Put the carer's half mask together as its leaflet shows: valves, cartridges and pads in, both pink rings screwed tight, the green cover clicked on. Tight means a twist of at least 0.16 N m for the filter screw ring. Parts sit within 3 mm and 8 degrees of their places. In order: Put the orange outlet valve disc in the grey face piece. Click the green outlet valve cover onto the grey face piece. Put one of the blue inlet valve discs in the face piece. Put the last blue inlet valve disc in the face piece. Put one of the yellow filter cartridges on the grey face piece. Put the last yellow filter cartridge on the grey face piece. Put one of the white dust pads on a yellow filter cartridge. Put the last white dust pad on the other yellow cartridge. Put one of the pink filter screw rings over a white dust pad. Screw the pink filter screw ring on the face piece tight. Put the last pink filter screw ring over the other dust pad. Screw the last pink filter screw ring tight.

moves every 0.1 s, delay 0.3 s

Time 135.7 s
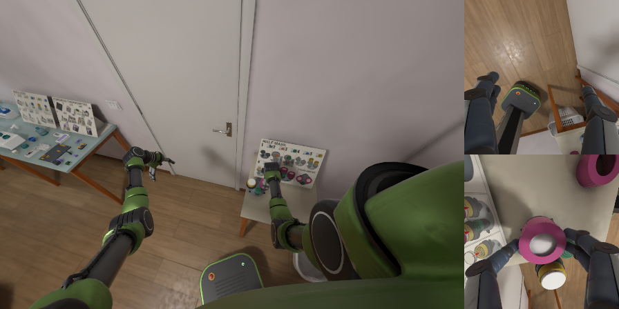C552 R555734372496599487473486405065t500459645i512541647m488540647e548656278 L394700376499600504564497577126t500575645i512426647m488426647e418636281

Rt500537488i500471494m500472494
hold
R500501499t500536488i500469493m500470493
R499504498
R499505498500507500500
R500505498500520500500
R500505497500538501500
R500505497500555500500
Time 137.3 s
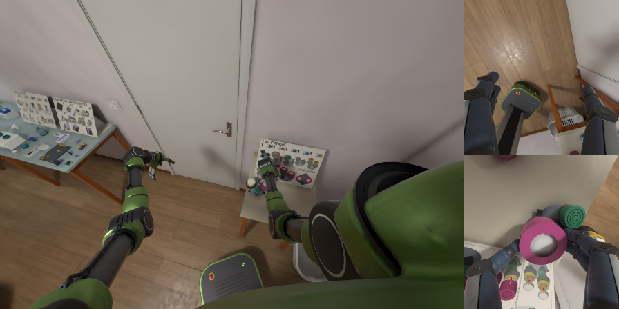C552 R555735372485599500402485491060t500462644i512540646m488539646e547654286 L394700377499600505564497577126t500575645i512426647m488426647e418636281

R499505497499578500500
R500505496498578500500
R500505497498578501500
R499505498498578501500
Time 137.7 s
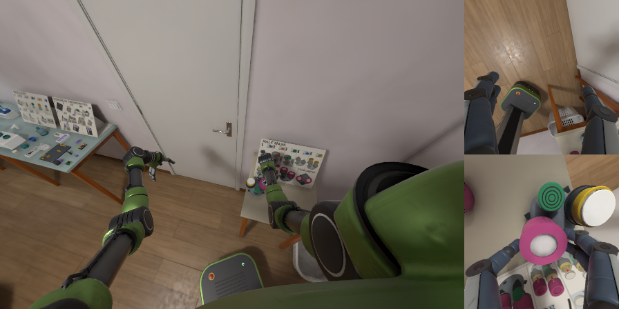C552 R555735372489599511427485567060t500462644i512540646m488539646e548651294 L394701377499600505564497577126t500575645i512426647m488426647e418636281

R500505498499573500500
R500505498499565500500
R500503498499549501500
R501501499499530501500
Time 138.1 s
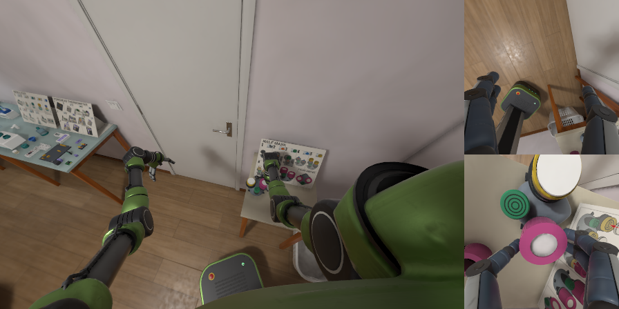C552 R555735371502599515509485598060t500462644i512540646m488539646e550649299 L394700377499600505564497577126t500575645i512426647m488426647e418636281

R502500499
hold
hold
hold
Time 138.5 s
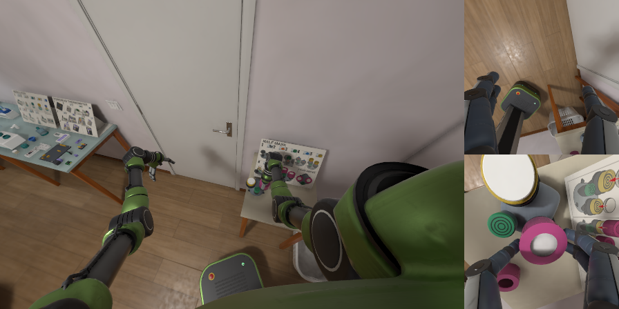C552 R555735371507599512548486587060t500462644i512540646m488539646e551649298 L394700376499600505564497577126t500575645i512426647m488426647e418636281

R501500498500501500500
hold
hold
hold
R501501498t500518497i500484498m500484498
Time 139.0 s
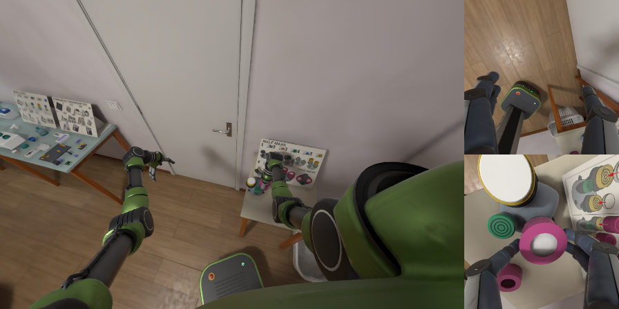C552 R555735371507599512550486585060t500462644i512540646m488539646e552649297 L394700376499600504564497577126t500575645i512426647m488426647e418636280

Rt500500501i500499500m500499500
Rt500499500i500501500m500501500
R500500498500497500500t500498500i500503500m500503500
R500499499500484500500t500497499i500503500m500503500
R500498500500468500500i500503500m500503500
R500497501500450500500t500498500
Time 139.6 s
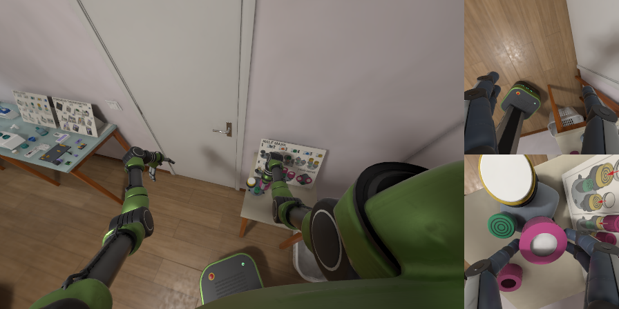C552 R555735371507599512550486585065t500460645i512542646m488541646e552649297 L394700376499600504564497577126t500575645i512426647m488426647e418636280

R501497500500437500500t500498500i500499500m500501500
R501498499500430500500t500498501i500499500
R501498499499426500500
R502499499499425499500
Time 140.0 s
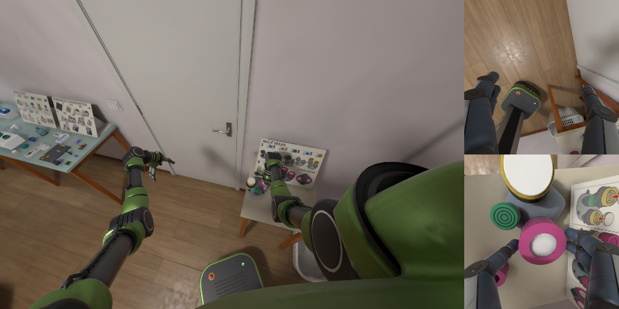C552 R555735371501599515509485598070t500457644i512545646m488544646e550649298 L394700376499600504564497577126t500575645i512426647m488426647e418636280

R502499499499425499500
R502499499499425499500
R501499500500425499500
R501499499500424499500
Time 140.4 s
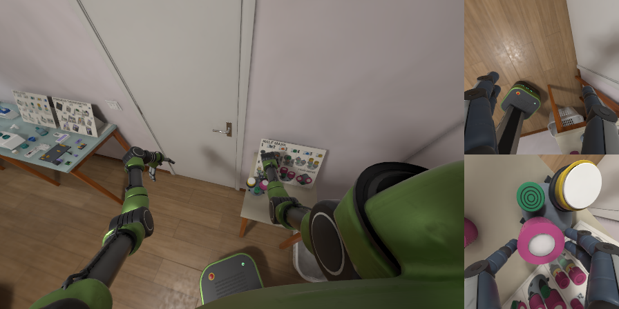C552 R555735371491599512444485582072t500455645i512544646m488544646e549649297 L394700376499600504564497577126t500575645i512426647m488426647e418636280

R501499500500424499500
R500499500500425499500
R500499500501425499500
R500499500501425500500
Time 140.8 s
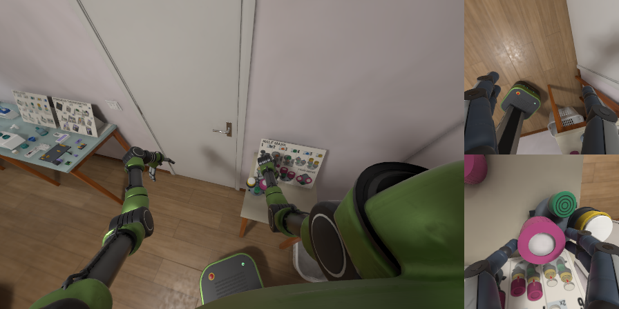C552 R555735372485599501401485506072t500455645i512544646m488544646e547653289 L394700376499600504564497577126t500575645i512426647m488426647e418636280

R500499500501426500500
R500499500501432500500
R500499501502441500500
R501499501502459500500
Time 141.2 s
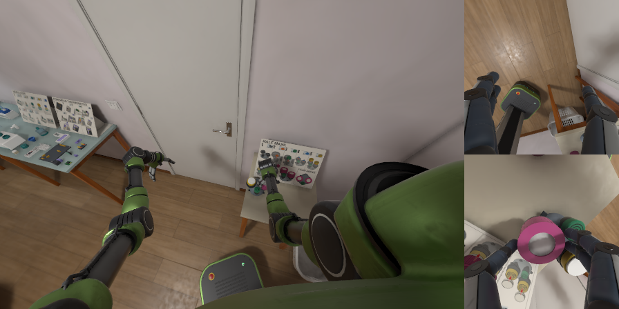C552 R555735372488599490421485440072t500455645i512544646m488544646e547655283 L394700376499600504564497577126t500575645i512426647m488426647e418636280

R501499501
hold
hold
R500499498500499500500
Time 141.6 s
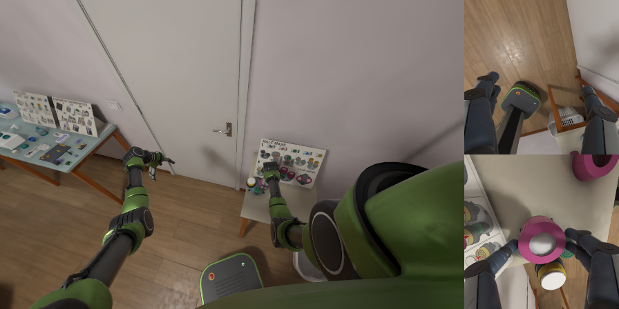C552 R555734372495599486469486406072t500455645i512544646m488544646e548656279 L394700376499600504564497577126t500575645i512426647m488426647e418636281

hold
hold
Rt500505500i500496500m500496500
Ri500495500m500495500
Rt500506500i500495500m500495500
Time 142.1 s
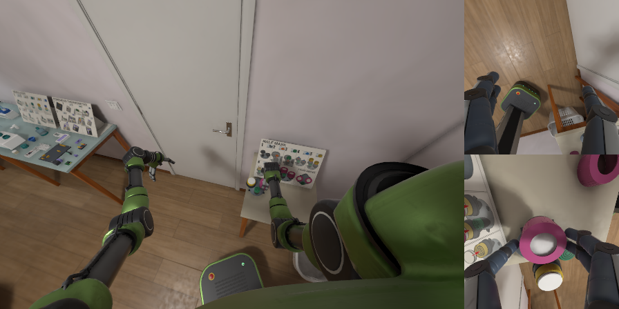C552 R555734372496599487473486405072t500455645i512544646m488544646e548656278 L394700376499600504564497577126t500575645i512426647m488426647e418636280

Rt500501500i500499500m500495500
Rt500513498i500490499m500490499
Rt500527494i500480497m500480497
R500500499t500537488i500471494m500472494
R500503499m500472494
R499505498500502500500t500536489i500469493m500470493
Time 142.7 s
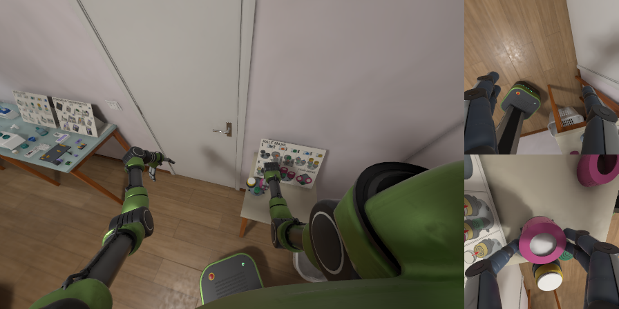C552 R555734372496599487473486405064t500460645i512541646m488540646e548656278 L394700376499600504564497577126t500575645i512426647m488426647e418636280

R499506498500514500500t500535489
R500505498500529500500
R500505497500548500500
R500505497500562500500
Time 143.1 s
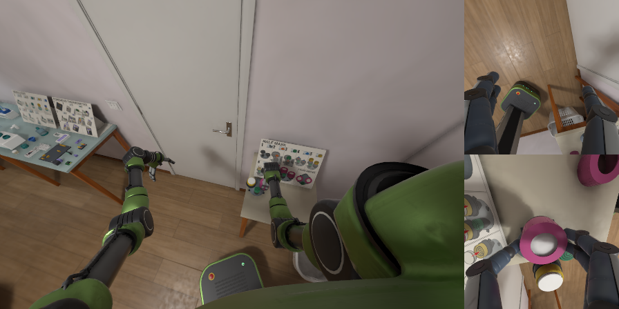C552 R555735372496599487472486405060t500463644i512540646m488540646e548656279 L394700376499600505564497577126t500575645i512426647m488426647e418636281

R501505496500571500500
R501505496500576499500
R501505496500578499500
R501505496499578499500
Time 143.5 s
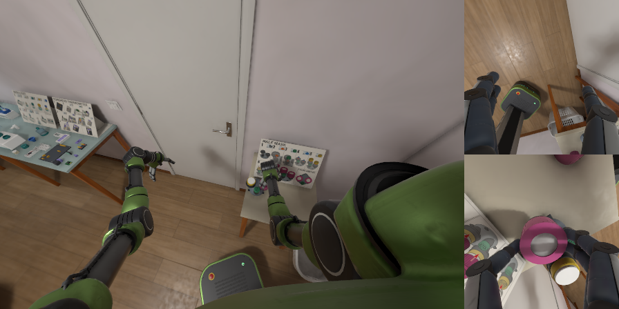C552 R555735372489599490431485429060t500463644i512540646m488540646e548655281 L394701376499600505564497577126t500575645i512426647m488426647e418636281

R500505497499578499500
R500505497499578499500
R499505497499578499500
R499505497499578500500
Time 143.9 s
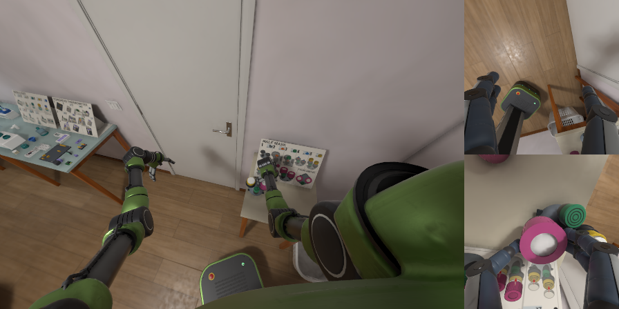C552 R555735372485599501401485502060t500462644i512540646m488540646e547654288 L394700377499600505564497577126t500575645i512426647m488426647e418636281

R499505497499578500500
R499505497499578500500
R500505497499578501500
R500505498499577501500
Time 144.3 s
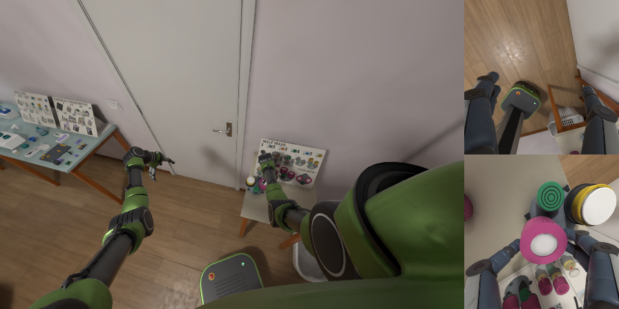C552 R555735372491599512435485574060t500463644i512540646m488540646e548651295 L394701377499600505564497577126t500575645i512426647m488426647e418636281

R500505499499569501500
R500505499499558501500
R501503499499539501500
R502501499
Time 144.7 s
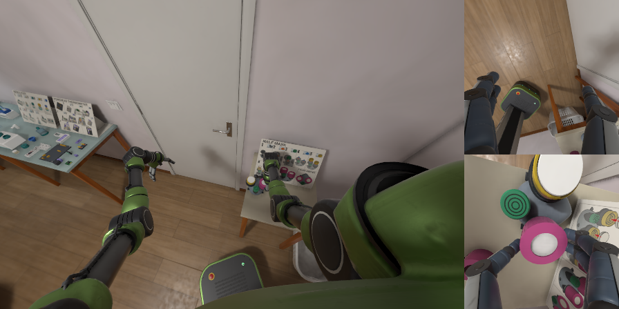C552 R554735372502599515510485598060t500463644i512540646m488540646e550649299 L395700377499600505564497577126t500575645i512426647m488426647e418636281

hold
hold
R502501498
R502501498500501500500
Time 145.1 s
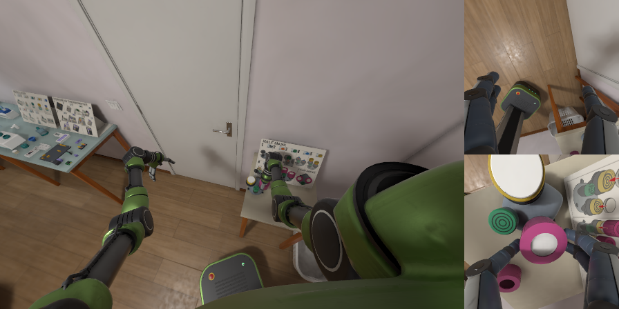C552 R554735371507599512549486586060t500462644i512540646m488540646e551649298 L394700376499600505564497577126t500575645i512426647m488426647e418636281

hold
hold
Rt500527494i500476496m500477496
Rt500509499i500492500m500492500
Rt500499500i500501500m500501500
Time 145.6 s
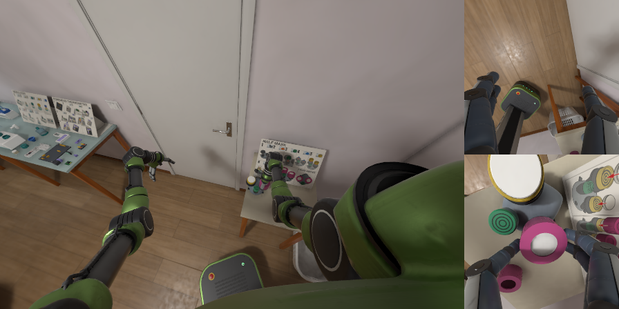C552 R554735371507599512550486585060t500462644i512540646m488540646e551649298 L394700376499600504564497577126t500575645i512426647m488426647e418636280

R501501498500498500500t500498500i500502500m500502500
R501500499500485500500t500497500i500503500m500503500
R500498500500470500500t500497500i500503500m500503500
R500497501500452500500
R501497500500440500500i500501500m500501500
R501498499500433500500t500498500i500499500
R501498499500430500500
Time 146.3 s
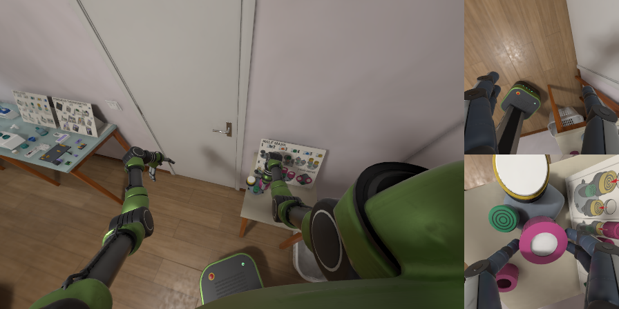C552 R554735371505599513540486591068t500458644i512544646m488543646e551649298 L394700376499600504564497577126t500575645i512426647m488426647e418636280

R501499499499429499500
R502499499499429499500
R502499498499435499500t500499501
R501499498499443499500
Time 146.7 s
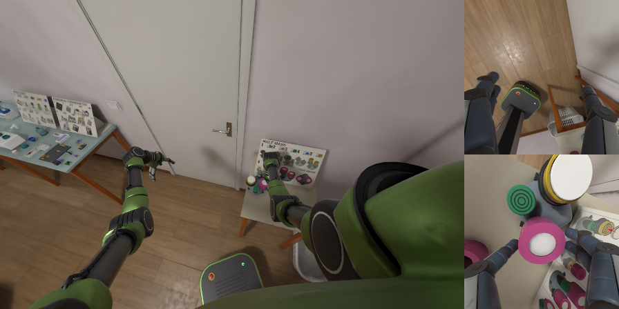C552 R555735372494599514466485593071t500456644i512544646m488544646e549649298 L394700376499600504564497577126t500575645i512426647m488426647e418636280

R501499499500461499500
hold
hold
R500499499500497500500
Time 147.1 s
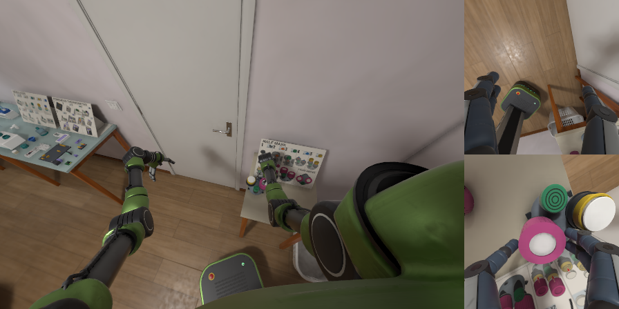C552 R555735372488599508418486556072t500455645i512544646m488544646e547651294 L394700376499600504564497577126t500575645i512426647m488426647e418636280

hold
hold
hold
Rt500505500i500496500m500496500
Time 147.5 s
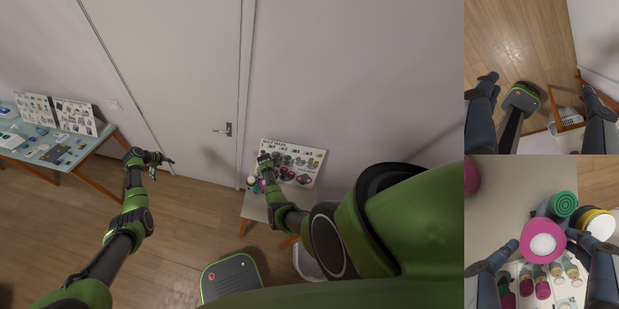C552 R555735372487599505409486539072t500455645i512544646m488544646e547651293 L394700376499600504564497577126t500575645i512426647m488426647e418636280

Ri500495500m500495500
Rt500505500i500495500m500495500
Rt500505500i500499500m500495500
Rt500507500i500495500m500495500
Rt500521496i500484498m500485498
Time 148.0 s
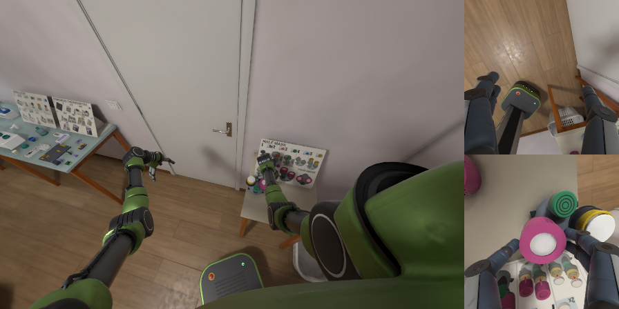C552 R555735372487599505409486539066t500458645i512542646m488542646e547651293 L394700376499600504564497577126t500575645i512426647m488426647e418636280

Rt500533490i500473495m500474495
Rt500536488i500471493m500471493
R500500499t500536488i500469493m500469493
R499502498
R499505498501502500500
R498506498500513500500t500535489
R498506497500527500500
R497509497500544500500
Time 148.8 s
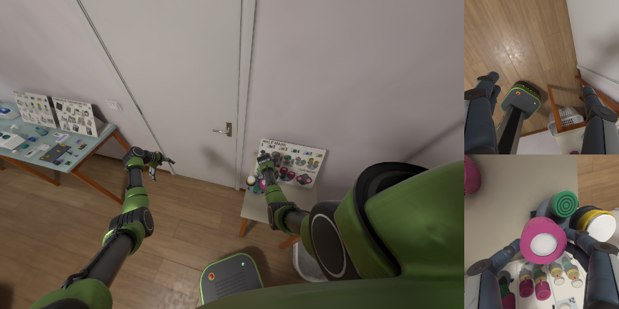C552 R555735372487599505409486539060t500463645i512540646m488540646e547651293 L394700376499600504564497577126t500575645i512426647m488426647e418636280

R497512497500557500500
R496516496500562500500i500471494m500471494
R496518496499562501500
R496518496499555501500
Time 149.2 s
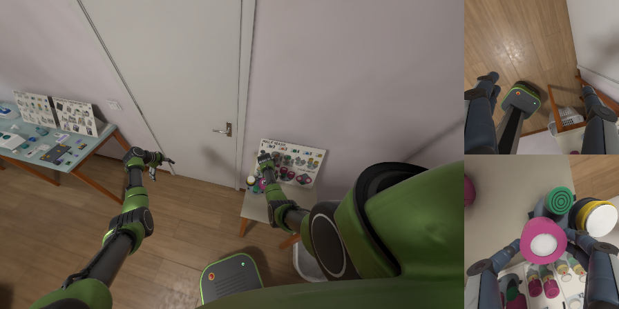C552 R555735372489599509420486558060t500463645i512540646m488540646e547650296 L394700377499600505564497577126t500575645i512426647m488426647e418636281

R496518497499549501500
R497518497499545501500
R497518497499542501500
R497518498499538502500
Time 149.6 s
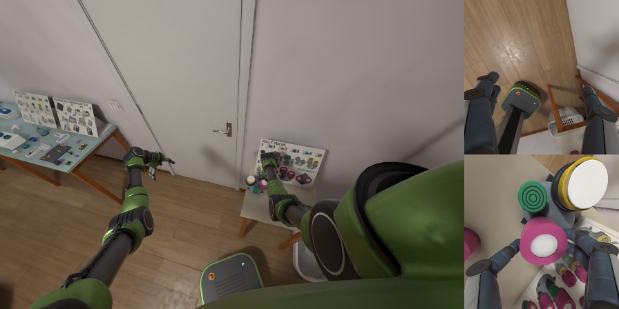C552 R554736373497599515471485594060t500463644i512540646m488540646e549648302 L394701377499600505564497577126t500575645i512426647m488426647e418635283

R497517498499533501500
R498517498499523501500
R500515498499514501500
R501512497
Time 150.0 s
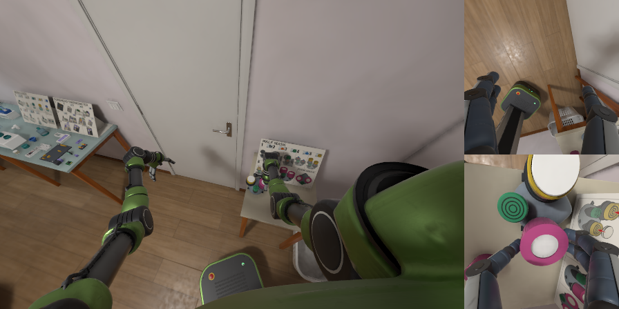C552 R554736373503599515515485598060t500463644i512540646m488540646e550648303 L394700377499600505564497577126t500575645i512426647m488426647e418635283

R502508497
R503504498
R503502498
R503501498
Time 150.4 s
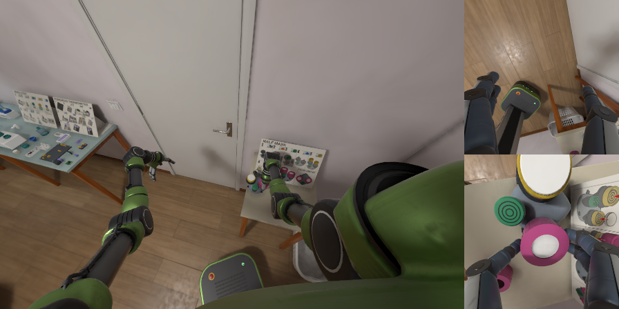C552 R554736373505599514534486593060t500464643i512541646m488541646e551648302 L395701377499600505564497577126t500575645i512426647m488426647e418635283

hold
hold
hold
hold
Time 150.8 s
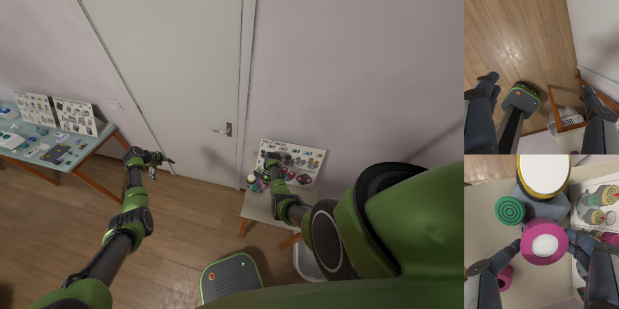C552 R554736372505599513534486593060t500464644i512541646m488540646e551648300 L394700376499600505564497577126t500575645i512426647m488426647e418636281

hold
hold
R501500499
R500498499
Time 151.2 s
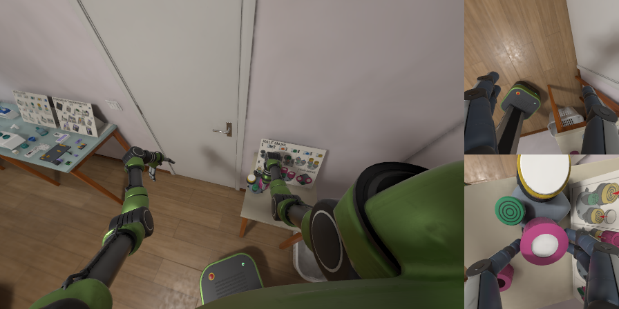C552 R554736372504599513535486593060t500464644i512541646m488540646e551648299 L394700376499600505564497577126t500575645i512426647m488426647e418636281

R502498497
R504498495
R507498491
R510498487
R513499484
R514499483
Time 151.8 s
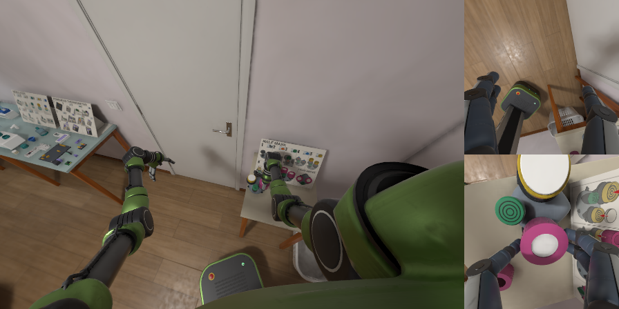C552 R554736371505599513535487593060t500463644i512541646m488540646e551649298 L394700376499600504564497577126t500575645i512426647m488426647e418636280

R513499485
R511499487
R507499491
hold
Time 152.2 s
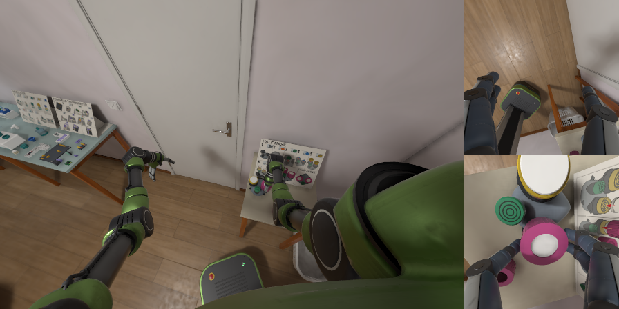C552 R557735367505599513535486593060t500463644i512541646m488540646e552651294 L394700376499600504564497577126t500575645i512426647m488426647e418636280

R501499497
hold
hold
hold
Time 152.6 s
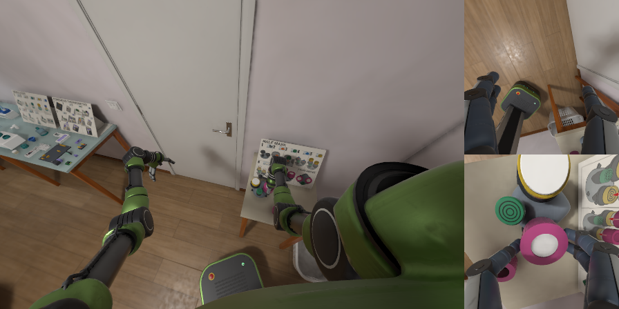C552 R560736364505599513535486593060t500463644i512541646m488540646e552652291 L394700376499600504564497577126t500575645i512426647m488426647e418636280

hold
R500499499t500518496i500484498m500484498
R500500499t500501500i500499500m500499500
Rt500499500i500501500m500501500
R500498499501500500500t500498500i500503500m500503500
R500495498503500499500t500497500i500503500m500503500
R500490498507500499500t500492500i500506500m500506500
R500484497512500499500t500491501i500505500m500505500
R500481496515501499500t500494501i500501500m500502500
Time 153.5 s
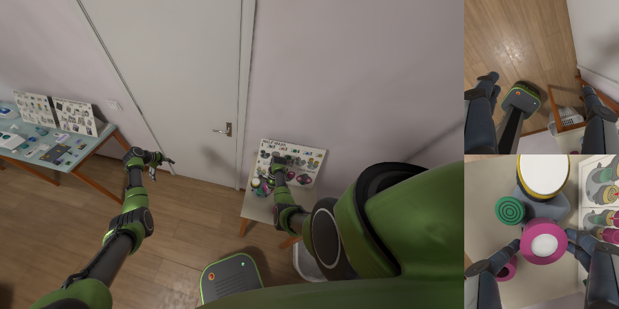C552 R560735364505599513535486593066t500460644i512543646m488543646e552652291 L394700376499600504564497577126t500575645i512426647m488426647e418636280

R501484493512506499500t500498501
R503490489506512501500m500499500
R506496483500521503500
R509500478497529505500
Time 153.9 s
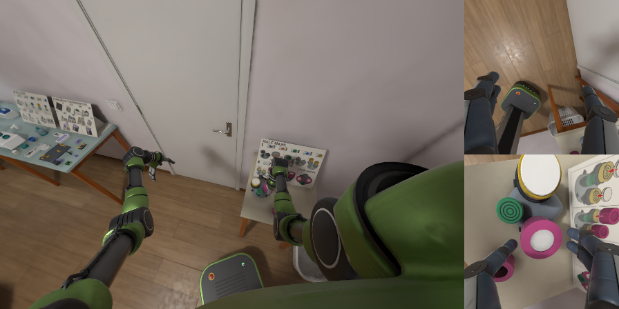C552 R560731364506597525535475590078t500452645i512547646m488547646e551655283 L394700376499600504564497577126t500575645i512426647m488426647e418636280

R511502474496534506500
R511502472496537507500
R511502471495537507500
R511502471495538507500
